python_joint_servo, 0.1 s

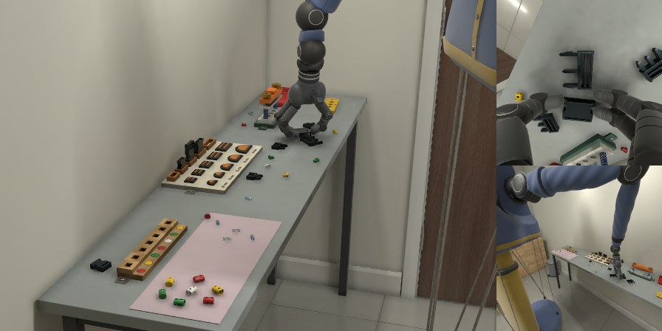R joints -13 94 -44 102 -33 -18 81, 344 -821 12, 3 -20 -98, 96 27 -3, 46, tips 0 -36 161, 15 31 159, -15 34 161. Torso joints 881. Base. Camera 648 1337 722, -6 -93 -35, -100 6 1
arm.servo_j([-0.223, 1.648, -0.759, 1.773, -0.585, -0.309, 1.422])
arm.gripper.move(0.046)
arm.move_thumb(0.000, -0.036, 0.161)
arm.move_index(0.015, 0.031, 0.159)
arm.move_middle(-0.015, 0.034, 0.161)
torso.move(0.881)
base.move(0.000, 0.000, 0.000)

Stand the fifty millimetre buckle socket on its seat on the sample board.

arm.servo_j([-0.223, 1.652, -0.761, 1.777, -0.584, -0.308, 1.425])
arm.gripper.move(0.031)
arm.move_thumb(0.000, -0.031, 0.158)
arm.move_index(0.015, 0.029, 0.159)
arm.move_middle(-0.015, 0.029, 0.159)
